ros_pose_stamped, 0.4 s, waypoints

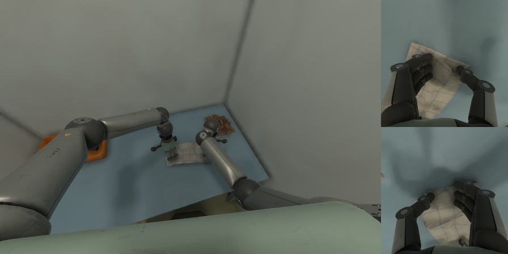R 519 -154 819, -5 -2 -100, -99 15 4, 38, tips 0 -29 145, 23 27 147, 0 27 147, -23 26 147. L 527 82 819, -5 2 -100, 92 40 -4, 48, tips 0 33 145, 23 -32 146, 0 -32 146, -23 -32 146. Base. Head -6 53. Camera 129 -7 1589, 60 -6 -80, -10 -100 0
right_pose: {position: {x: 0.5189, y: -0.1536, z: 0.8188}, orientation: {x: 0.653, y: -0.757, z: -0.009, w: 0.023}}
right_gripper: {position: 0.0382}
right_thumb: {thumb_x: 0.0000, thumb_y: -0.0293, thumb_z: 0.1446}
right_index: {index_x: 0.0230, index_y: 0.0267, index_z: 0.1467}
right_middle: {middle_x: 0.0000, middle_y: 0.0266, middle_z: 0.1470}
right_ring: {ring_x: -0.0230, ring_y: 0.0264, ring_z: 0.1469}
left_pose: {position: {x: 0.5267, y: 0.0817, z: 0.8193}, orientation: {x: -0.548, y: -0.836, z: 0.004, w: 0.027}}
left_gripper: {position: 0.0478}
left_thumb: {thumb_x: 0.0000, thumb_y: 0.0332, thumb_z: 0.1450}
left_index: {index_x: 0.0230, index_y: -0.0320, index_z: 0.1464}
left_middle: {middle_x: 0.0000, middle_y: -0.0322, middle_z: 0.1463}
left_ring: {ring_x: -0.0230, ring_y: -0.0319, ring_z: 0.1464}
base: {forward: 0.0000, left: 0.0000, turn_left: 0.000}
head: {pan: -0.099, tilt: 0.919}

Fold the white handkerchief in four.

right_pose: {position: {x: 0.5131, y: -0.1542, z: 0.8169}, orientation: {x: 0.665, y: -0.746, z: -0.007, w: 0.022}}
right_gripper: {position: 0.0503}
right_thumb: {thumb_x: 0.0000, thumb_y: -0.0377, thumb_z: 0.1449}
right_index: {index_x: 0.0230, index_y: 0.0338, index_z: 0.1468}
right_middle: {middle_x: 0.0000, middle_y: 0.0339, middle_z: 0.1470}
right_ring: {ring_x: -0.0230, ring_y: 0.0337, ring_z: 0.1469}
left_pose: {position: {x: 0.5210, y: 0.0821, z: 0.8174}, orientation: {x: -0.564, y: -0.826, z: 0.004, w: 0.029}}
left_gripper: {position: 0.0575}
left_thumb: {thumb_x: 0.0000, thumb_y: 0.0398, thumb_z: 0.1449}
left_index: {index_x: 0.0230, index_y: -0.0364, index_z: 0.1464}
left_middle: {middle_x: 0.0000, middle_y: -0.0372, middle_z: 0.1462}
left_ring: {ring_x: -0.0230, ring_y: -0.0363, ring_z: 0.1464}
base: {forward: -0.0007, left: 0.0000, turn_left: 0.000}
head: {pan: -0.093, tilt: 0.921}
